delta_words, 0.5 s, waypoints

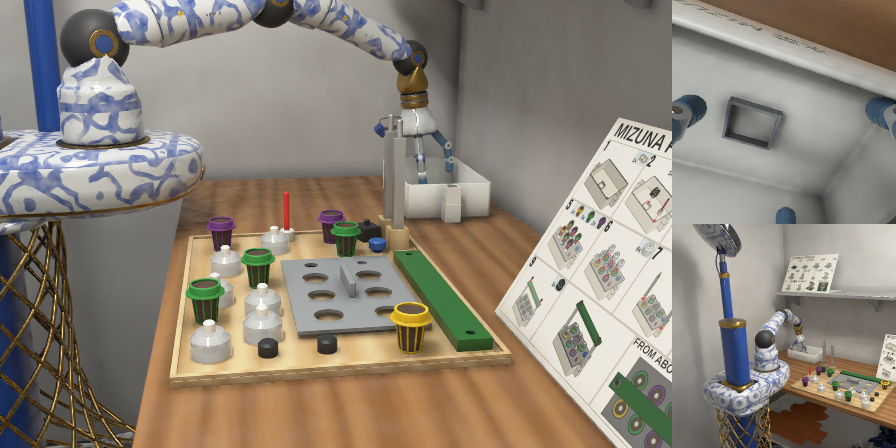R 190 340 1571, 14 99 2, 9 -3 100, 124, tips 0 -69 146, 60 38 146, -60 37 146. Base. Camera 394, 0 28 96, 100 0 0

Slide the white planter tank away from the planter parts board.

R left 12 up 2 near 42 cw 16 tipleft 7 close 2t500500500i499497500m500499500 B500500500
